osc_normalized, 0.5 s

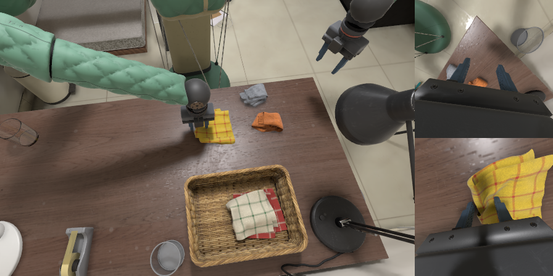R 627 -81 19, 0 0 -100, 11 99 0, 45. L 579 384 182, 0 0 -100, 93 37 0, 60. Base. Camera 989 -122 740, -39 8 -92, 22 97 -1

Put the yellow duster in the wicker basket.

[-0.004, 0.012, -0.021, 0.000, 0.000, 0.000, 0.31, 0.000, 0.000, 0.000, 0.000, 0.000, 0.000, -0.08, 0.000, 0.000, 0.000]
